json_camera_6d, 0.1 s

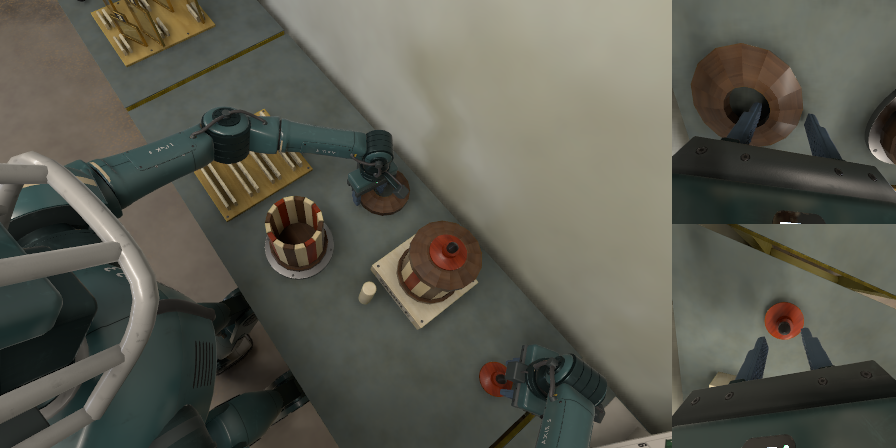R 352 313 741, -2 38 93, -36 86 -36, 47. L 84 -77 952, -1 38 92, -86 46 -20, 61. Base. Camera 871, 2 -38 -93
{"right": {"position": [0.352, 0.313, 0.741], "rotation": [0.931, 0.345, -0.116, -0.364, 0.860, -0.358], "gripper": 0.047}, "left": {"position": [0.084, -0.077, 0.952], "rotation": [0.505, 0.801, -0.322, -0.863, 0.463, -0.204], "gripper": 0.061}, "base": [0.000, 0.000, 0.000]}

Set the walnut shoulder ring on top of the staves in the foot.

{"right": {"position": [0.352, 0.313, 0.741], "rotation": [0.931, 0.345, -0.116, -0.364, 0.860, -0.358], "gripper": 0.047}, "left": {"position": [0.083, -0.072, 0.963], "rotation": [0.505, 0.800, -0.323, -0.863, 0.463, -0.203], "gripper": 0.021}, "base": [0.000, 0.000, 0.000]}
